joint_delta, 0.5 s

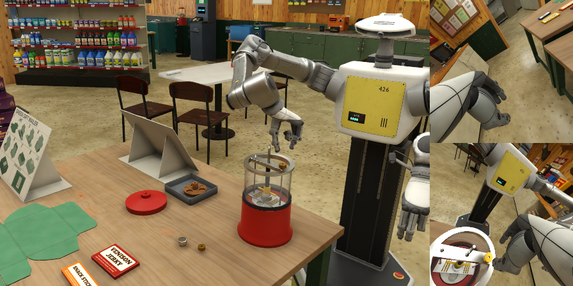R joints 106 45 -112 68 -26 93 56, 594 -108 350, 0 0 -100, -89 45 0, 22, tips 14 24 134, 16 78 135, 7 47 80, -11 43 71. L joints 82 76 -100 131 39 -64 101, 599 276 204, 0 0 -100, -99 -17 0, 30, tips 15 -27 134, 25 -73 135, 7 -74 135, -11 -44 71. Torso joints 680. Base. Camera 1569 411 794, -72 -59 -37, -64 77 0

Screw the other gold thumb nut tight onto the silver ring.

R538409500429352686138499t500499500i500500500m500500500r500500500 L500500500501499499501501t500501499i501501500m500500500r500500500
